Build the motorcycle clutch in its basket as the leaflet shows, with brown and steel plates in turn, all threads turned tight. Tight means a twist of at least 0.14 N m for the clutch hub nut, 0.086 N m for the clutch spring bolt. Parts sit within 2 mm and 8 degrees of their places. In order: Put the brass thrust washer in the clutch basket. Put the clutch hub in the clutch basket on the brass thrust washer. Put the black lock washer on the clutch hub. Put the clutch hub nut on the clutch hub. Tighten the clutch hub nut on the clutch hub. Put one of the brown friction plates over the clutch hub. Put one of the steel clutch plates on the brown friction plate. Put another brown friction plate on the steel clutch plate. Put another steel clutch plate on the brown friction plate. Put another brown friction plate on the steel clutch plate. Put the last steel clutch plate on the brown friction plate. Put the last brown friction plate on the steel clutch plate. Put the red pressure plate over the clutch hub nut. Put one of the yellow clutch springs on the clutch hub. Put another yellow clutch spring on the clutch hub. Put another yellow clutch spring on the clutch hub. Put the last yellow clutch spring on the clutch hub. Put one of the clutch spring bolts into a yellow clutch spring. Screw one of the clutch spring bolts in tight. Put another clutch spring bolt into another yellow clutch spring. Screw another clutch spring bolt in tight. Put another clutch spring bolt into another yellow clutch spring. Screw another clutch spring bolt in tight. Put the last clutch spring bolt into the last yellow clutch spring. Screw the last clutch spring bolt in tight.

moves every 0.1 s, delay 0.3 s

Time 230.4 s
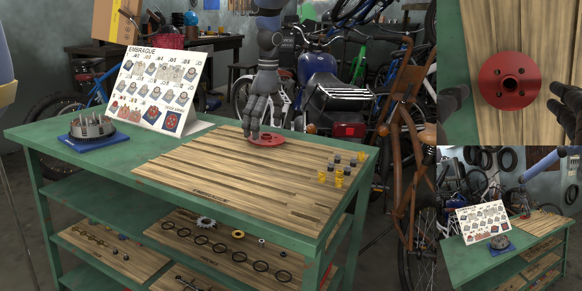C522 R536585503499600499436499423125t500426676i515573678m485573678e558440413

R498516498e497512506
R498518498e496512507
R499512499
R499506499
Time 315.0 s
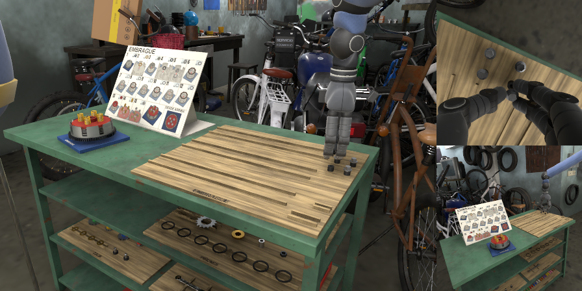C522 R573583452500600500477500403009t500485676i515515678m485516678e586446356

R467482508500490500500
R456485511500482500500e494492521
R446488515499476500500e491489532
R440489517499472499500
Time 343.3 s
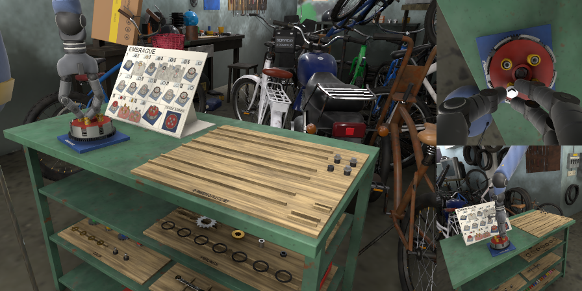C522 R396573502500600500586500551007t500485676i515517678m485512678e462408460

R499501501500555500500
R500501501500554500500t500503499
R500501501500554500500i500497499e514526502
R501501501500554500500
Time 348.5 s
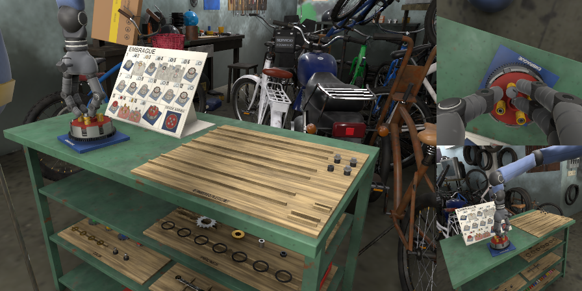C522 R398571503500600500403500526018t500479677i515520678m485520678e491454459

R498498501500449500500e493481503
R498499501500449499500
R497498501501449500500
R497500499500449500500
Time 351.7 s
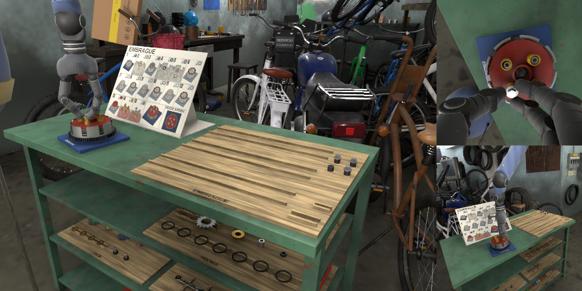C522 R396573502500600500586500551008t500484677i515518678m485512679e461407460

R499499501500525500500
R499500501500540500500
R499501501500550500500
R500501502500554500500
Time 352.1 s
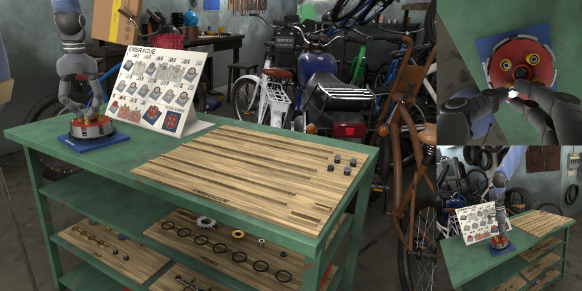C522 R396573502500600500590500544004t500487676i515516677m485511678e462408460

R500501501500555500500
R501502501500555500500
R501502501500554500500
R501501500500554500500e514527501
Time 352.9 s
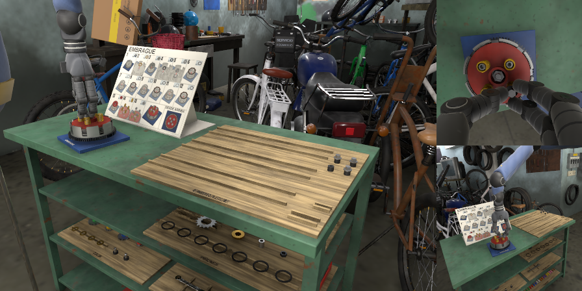C522 R396573504499600500551500414001t500488676i515514677m485508677e479428461

R502502497499554499500
R502502497499554500500
R502502497499553500500e508523499
R502502496500552500500
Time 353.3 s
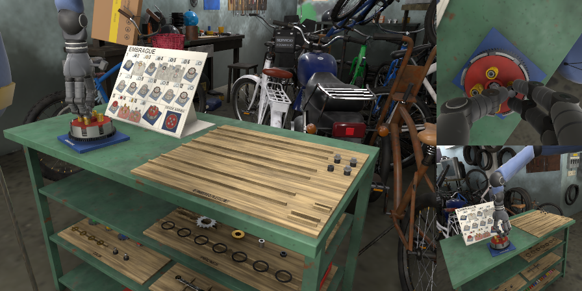C522 R397573504499600501476500403001t500487676i515514677m485508677e484438461

R501503495500551499500
R500503495499552499500
R500503495499552500500e502522499
R499503495499551500500e503519498
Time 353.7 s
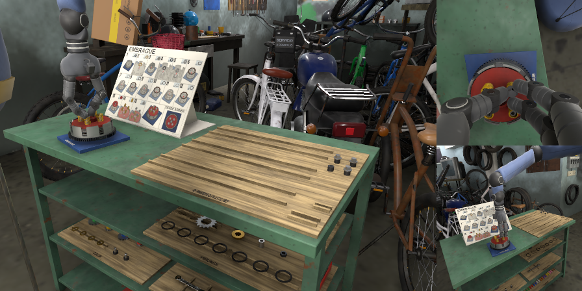C522 R398572504499600501416500446001t500488676i515514677m485508676e489446460

R499503495500551500500e502521498
R498503495499551500500e501521498
R497503495499551500500
R497503495499551500500
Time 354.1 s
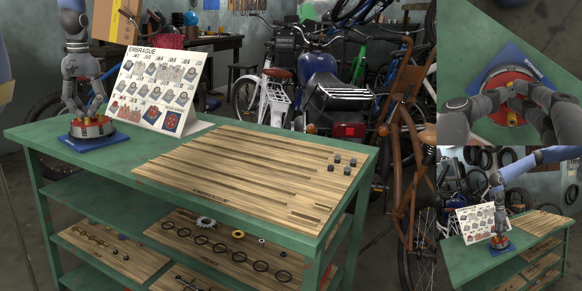C522 R398573503499600500401499517000t500488676i515514677m485508676e491454459

R496503496499551500500
R496503496499551500500e498519498
R496503497500551500500e499515498
R496503497500551500500
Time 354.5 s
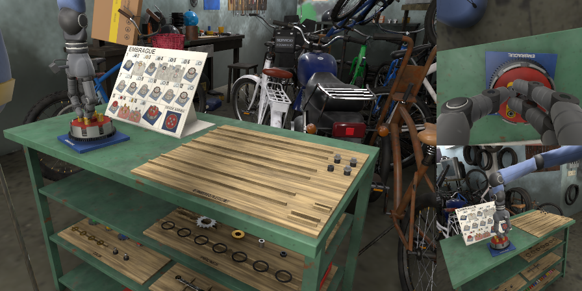C522 R398572503500600500438499579000t500489676i515514677m485509676e492462458

R497503498499540500500
R497503498499521500500
R498503498
hold
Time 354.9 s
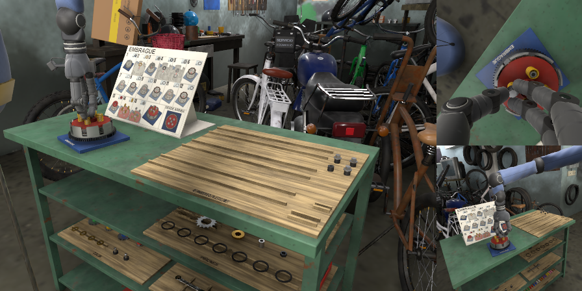C522 R397572502500600501505499600000t500489676i515514677m485509677e492468457

hold
Rt500502499m500500501e500500500
Rt500497500i500502500m500504501e499496501
Rt500492501i500504501m500509502
Rt500491501i500505501m500511502e500498500
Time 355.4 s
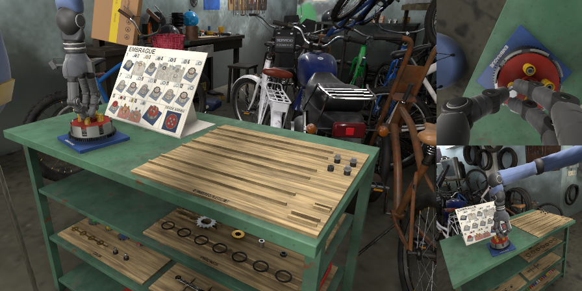C522 R397573502500600500516500599000t500489676i515514677m485508676e492469457

R498502499t500493501i500505502m500512503
Ri500505502m500513503
Rm500509501
Rm500503500
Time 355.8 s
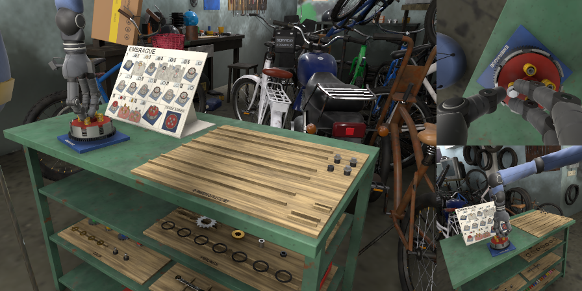C522 R397573502500600500516500599009t500482676i515516677m485511676e492467457

R499497499i500499500m500498500
R499494499m500496500e501491501
R500493499500490500500e501492501
R500494499500473500500e502495500
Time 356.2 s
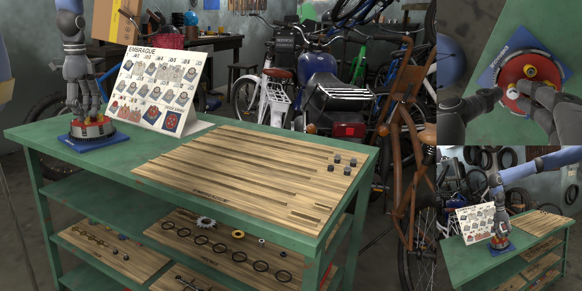C522 R397574502500600500516500599020t500479677i515521679m485523678e491467457

R500497499500460500500e502494500
R500498500500453500500
R500498500500450500500
R501498500500449499500
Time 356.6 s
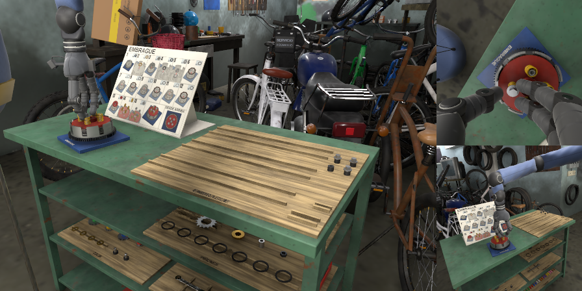C522 R397572502500600500499500600018t500479677i515520679m485520678e492464457

R500498500500449499500e497484502
R500499501500450500500
R499499502500450500500e497483502
R500500500500449500500
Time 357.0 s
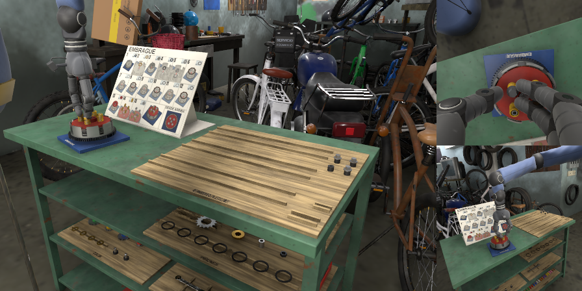C522 R398571502500600500434500575018t500479677i515520679m485519678e492459458

R499497501500449500500
R499497502500450500500e494482503
R499499502500450499500
R498499501500449499500
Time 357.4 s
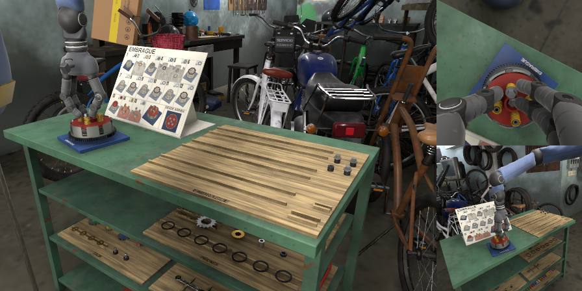C522 R398572503500600500401500511018t500479677i515520679m485519678e490452459

R497499500500448500500e492482502
R497499500500447500500
R498498501501447500500e489479502
R498498500500448500500
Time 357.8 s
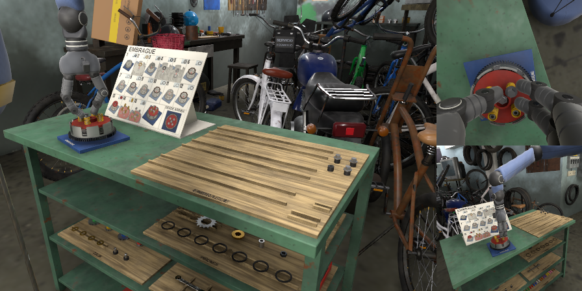C522 R398571504500600500419500442018t500479677i515520679m485519678e487444460

R497498500500447500500
R497500498500447500500e486480501
R498498499501447500500
R498498498500447500500
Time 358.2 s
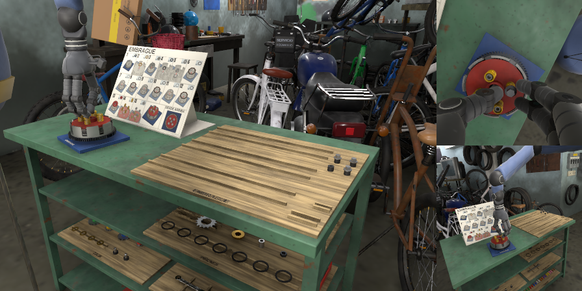C522 R397571504500600500482500402018t500479677i515520679m485519678e483434461

R497498498500447500500
R498499498500447500500e481479500
R498500498501447500500
R498500498501446500500
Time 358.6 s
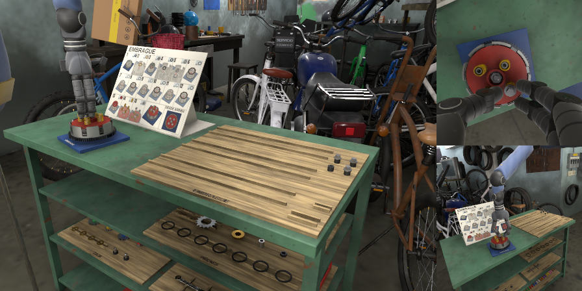C522 R396571504500600500556500417018t500479677i515520679m485519678e477425461

R499502497500445499500
R499503497500445499500e474482499
R499503498500446500500
R500501498500463500500
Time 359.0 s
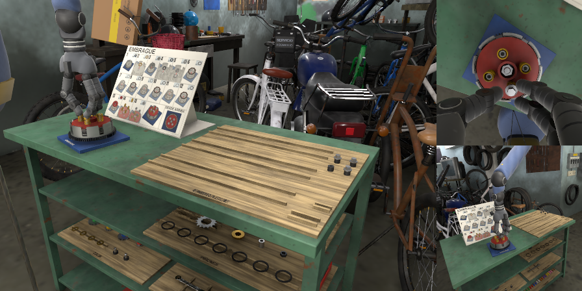C522 R396572503500600500598500480018t500479677i515520679m485519678e470415460

R500500498500484500500
hold
hold
Rt500503500i500498500m500497500
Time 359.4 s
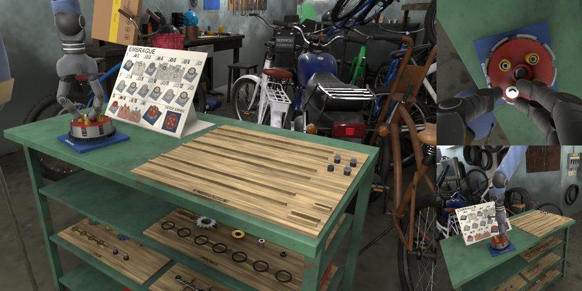C522 R396573502500600500587500549018t500479677i515520679m485519678e461408460

Rt500506500m500494500
hold
Rt500506500m500494500
Rt500506499i500499499m500494499
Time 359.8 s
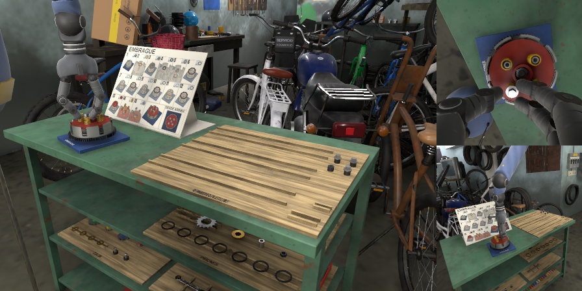C522 R396573502500600500586500551017t500480677i515519679m485519678e460407460

Rt500502499i500496499m500498499
R499499500t500504498i500493498m500496498
hold
R499499500500501500500i500495498m500498499
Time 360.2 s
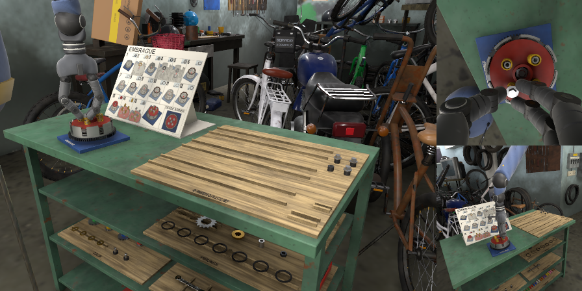C522 R396573502500600500586500551008t500485677i515519679m485513679e461407460

R498499500500515500500t500505498i500495499m500497499e520523504
R498500501500533500500e539545506
R499501501500547500500i500496499
R500501501500553500500t500503499m500496499
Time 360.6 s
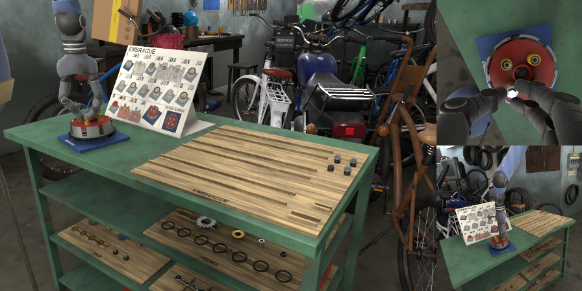C522 R396573502500600500587500549006t500486677i515517678m485512678e461407460

R499501501500554500500m500497499
R499502500500554500500
R500502500500554500500
R501502500500554500500
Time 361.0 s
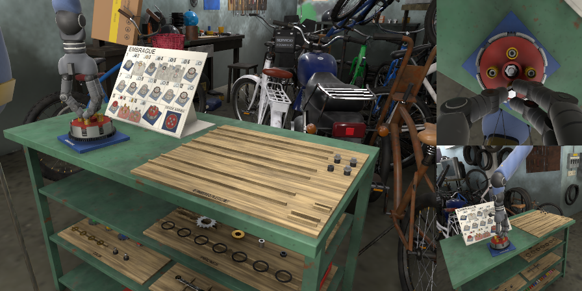C522 R396573503500600500599500484002t500487676i515514677m485511677e474422461

R501502500500553500500e510526500
R501502499500550500500
R501502499500546500500e504514500
R501502499500545500500
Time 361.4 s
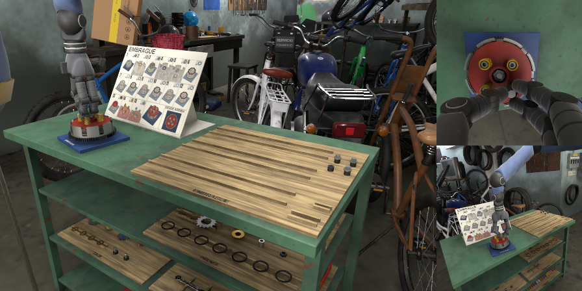C522 R396573504499600500559500420002t500487676i515513677m485510677e481433461

R501502498499548500500
R501502497499552500500e508523499
R501502497500553500500
R501502497500552499500
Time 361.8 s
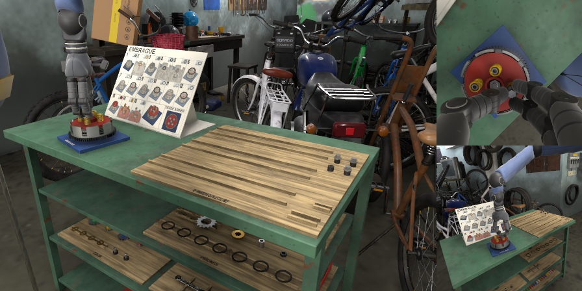C522 R397573504499600500496500400001t500487676i515513677m485510677e484439461

R501502497500540500500
R500502497499520500500
hold
R499502497500501499500
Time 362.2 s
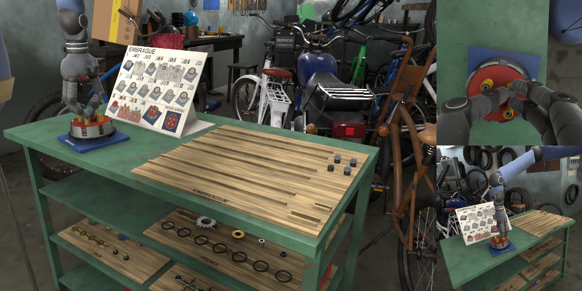C522 R398573504500600500430500429001t500487676i515513677m485510677e488448460

hold
hold
R499502498t500503499m500499500
R498501498t500498500i500503501m500503501e495499502
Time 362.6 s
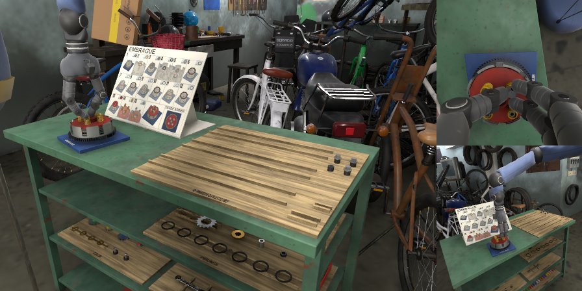C522 R398573504500600500423500437001t500487676i515513677m485510677e489450459

R498499498t500493500i500506501m500508501e495494502
R498497498500497500500t500492501i500507501m500509501e496488502
R498495498500481500500t500493501m500509501
R497494499500464500500t500497500i500502500m500504500
R498496499500453499500t500499500
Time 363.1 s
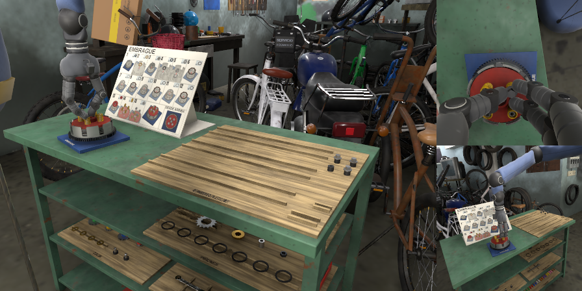C522 R398573504500600500423500437006t500485676i515515677m485512677e488448460

R497498500500449499500e489479502
R498499500500448499500
R498500499500448500500
R497500499500448500500
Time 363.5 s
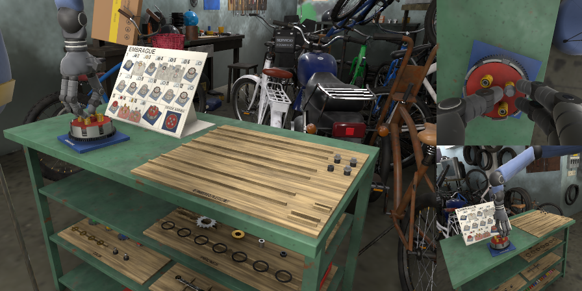C522 R397571504500600500457500410018t500479676i515519678m485520678e486441460

R498502498500448500500e485481502
R498503498500447500500
R498502498500447500500
R498504497500449500500
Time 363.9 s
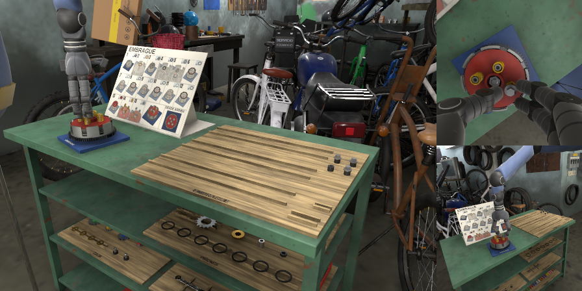C522 R397572504500600500531500405018t500479677i515519678m485520678e481432461

R498501499501465500500
R499500499501485500500
hold
hold
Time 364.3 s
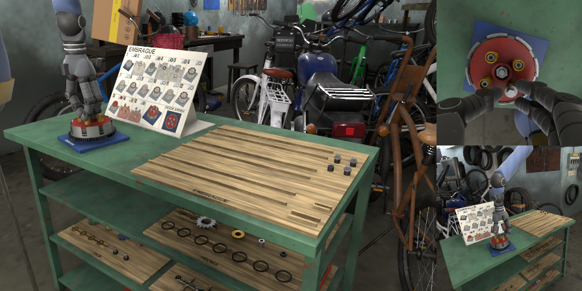C522 R396574503500600500588500453018t500479677i515519678m485520678e475424461

R499498500500493500500
R499497500500487500500e492493500
R498497500500490500500
R498498499500496500500
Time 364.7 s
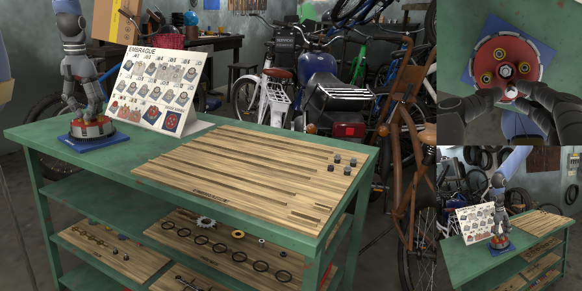C522 R396574503500600500594500465018t500479677i515520678m485520678e474422461

hold
hold
Rt500511499i500489499m500489499
Ri500486497
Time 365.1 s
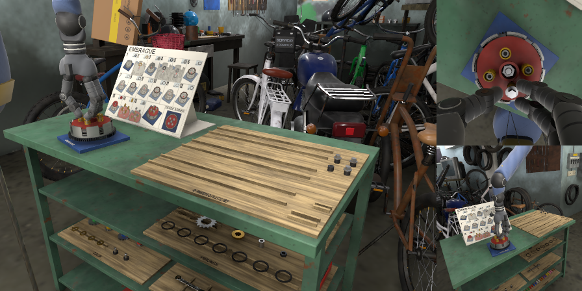C522 R396573503500600500597500477018t500479677i515520678m485520678e472420461

hold
Rt500510498i500484495m500493499
R499500499t500514496i500484493m500490497
Rt500517494i500483492m500488496
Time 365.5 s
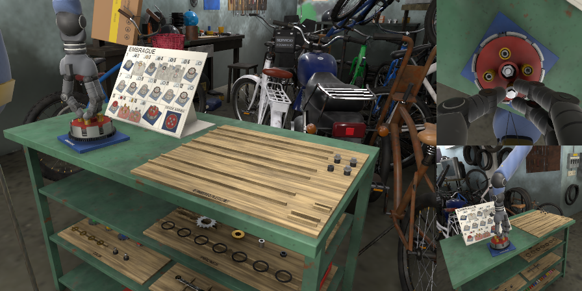C522 R396573503500600500597501477006t500485677i515514678m485513677e472420461

Rt500518493i500483491m500488496
Rt500520491
Rt500521489m500490496
hold
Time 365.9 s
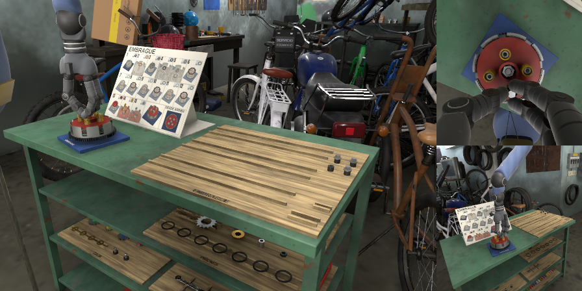C522 R396573503500600500597501477000t500488677i515508677m485508677e472419461

hold
R500502499500518500500
R500503500500537500500
R500503500500549500500
R500503499500552500500
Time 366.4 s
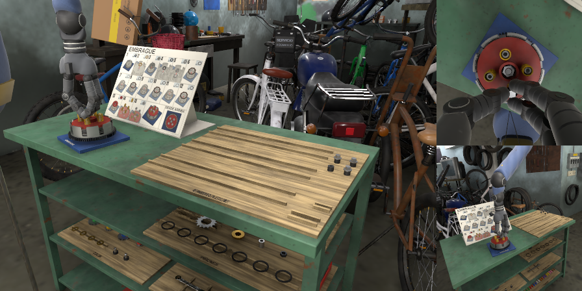C522 R396573503500600500597500477000t500489677i515509677m485508677e472419461

R500504499500553500500e513529501
R500505499500553500500t500501499i500497498m500500499e514527500
R500506498500554500500t500502498i500495497e512528500
R500507498500554500500t500503497i500493496e513530499
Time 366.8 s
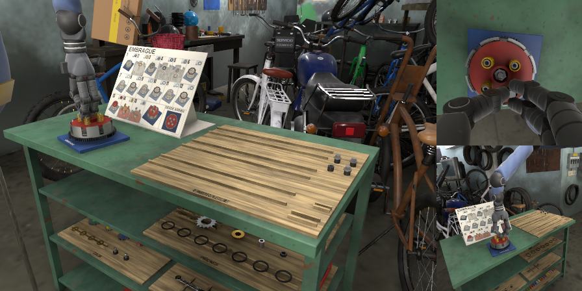C522 R396573504500600500566500425000t500489677i515508677m485508677e478428461

R500507498500554500500t500505496i500492495m500500501e512529499
R500507498500554500500t500508496i500491495e511530499
R500506499500554500500t500511497i500490496m500499503
R500506498500553500500
